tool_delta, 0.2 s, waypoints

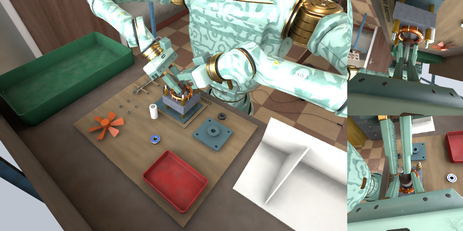R 8 437 497, 61 72 -33, -48 0 -88, 31. L 18 388 489, -63 56 53, -64 0 -77, 11. Base. Camera 1375, -2 76 65, 100 3 0

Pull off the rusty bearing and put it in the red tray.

R503501495507502492470 L505500504500502501489 B500500500
